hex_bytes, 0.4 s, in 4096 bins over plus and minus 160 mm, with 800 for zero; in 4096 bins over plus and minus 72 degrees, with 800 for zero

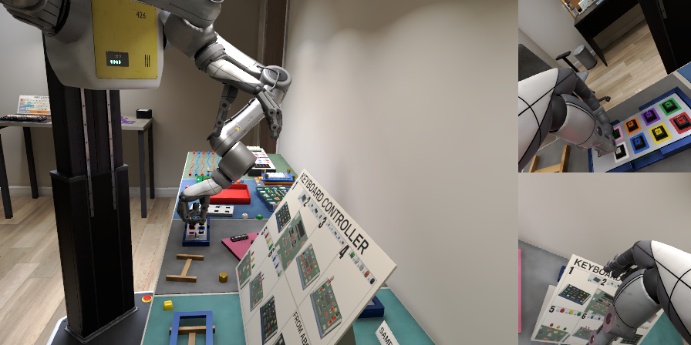R -21 125 727, 6 100 -1, 99 -6 -16, 104, tips 9 -10 133, 25 112 135, 7 113 135, -11 113 131. L -169 433 921, -10 99 -1, 97 10 21, 0, tips 18 -43 123, 19 -57 124, 7 -48 69, -11 -46 61. Base. Camera 480, 2 28 96, 100 -6 0

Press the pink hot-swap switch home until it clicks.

8008008008008008000008008008008008008008008008008008008007FA81289E8037FB807FFF800800800800800800800800800800800800800800800
